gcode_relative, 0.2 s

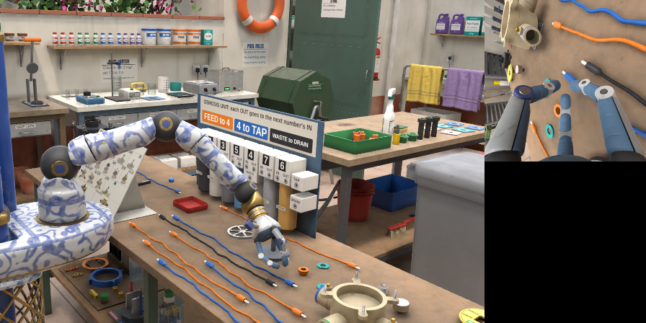R 512 -515 58, -8 -79 -61, 6 61 -79, 18, tips 0 -17 147, 14 9 146, -14 9 146. Base. Camera -481 -1533 741, 61 75 -26, 78 -62 4

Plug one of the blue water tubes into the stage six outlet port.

G91 G1 X-0.1 Y-0.6 Z-1.6 A0.0 B0.0 C0.0 S17.9
